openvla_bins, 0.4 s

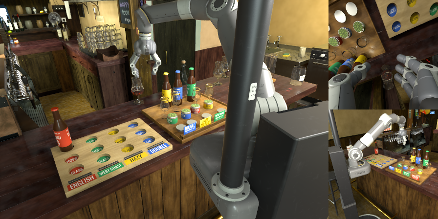R -103 -205 1152, -5 83 56, -99 3 -14, 68, tips 0 -47 176, 30 44 178, 0 44 178, -30 44 178. Base. Camera 622, -4 -89 -46

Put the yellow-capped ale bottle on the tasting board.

181 98 176 123 170 148 113 128 128 128 128 128 128 128 128 128 128 128 128 128 128 128
